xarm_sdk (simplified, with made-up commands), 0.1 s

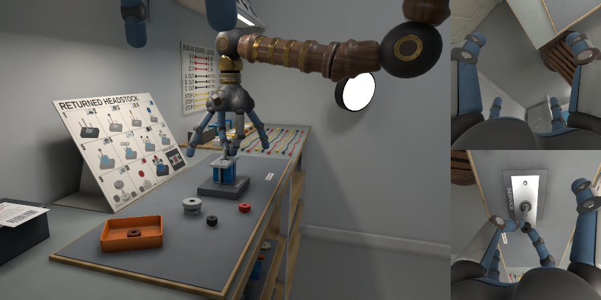R 525 -428 122, 0 0 -100, 56 -83 0, 17, tips 0 -17 179, 118 0 175, 0 19 178, -118 0 176. L 558 205 368, 0 0 -100, 0 -100 0, 195, tips 0 110 179, 110 0 179, 0 -110 179, -110 0 179. Base. Camera 412 435 322, 14 -96 -23, -99 -15 0
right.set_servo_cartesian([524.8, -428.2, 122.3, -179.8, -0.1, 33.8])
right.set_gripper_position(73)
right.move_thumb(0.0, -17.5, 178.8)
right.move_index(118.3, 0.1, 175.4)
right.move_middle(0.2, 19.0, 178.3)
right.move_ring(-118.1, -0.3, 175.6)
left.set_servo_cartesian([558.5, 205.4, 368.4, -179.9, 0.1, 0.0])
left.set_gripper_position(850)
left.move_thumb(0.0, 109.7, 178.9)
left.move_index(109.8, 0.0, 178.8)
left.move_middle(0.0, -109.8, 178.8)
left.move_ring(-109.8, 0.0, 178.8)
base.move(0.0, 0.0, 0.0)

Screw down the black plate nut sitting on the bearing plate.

right.set_servo_cartesian([525.1, -428.6, 122.1, -179.7, 0.0, 16.1])
right.set_gripper_position(10)
right.move_thumb(0.0, -6.8, 173.2)
right.move_index(116.0, 0.1, 176.3)
right.move_middle(-0.4, 5.5, 170.8)
right.move_ring(-115.8, -0.3, 176.4)
left.set_servo_cartesian([558.6, 205.3, 368.4, -179.9, 0.2, 0.0])
base.move(-0.1, 0.0, 0.0)
